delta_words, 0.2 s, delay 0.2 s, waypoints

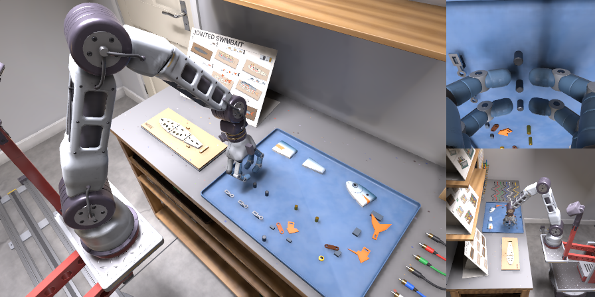R 12 759 610, 17 97 -17, 70 0 71, 17, tips 19 -17 131, 18 16 131, -18 16 131, -18 -17 131. Base. Camera 806, -7 72 69, 100 9 0

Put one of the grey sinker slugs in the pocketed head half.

R left 2 down 22 tipaway 0 close 1t500500500i500500499m500500499r500500499
